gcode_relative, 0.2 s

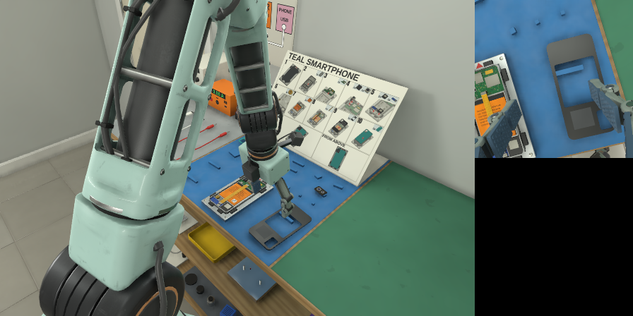R 476 -94 76, 24 -11 -96, -56 -83 -5, 93. Base. Camera -120 -171 647, 77 21 -60, 26 -96 0

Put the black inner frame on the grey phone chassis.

G91 G1 X-9.5 Y-22.5 Z-12.6 A2.3 B2.9 C-0.3 S93.5
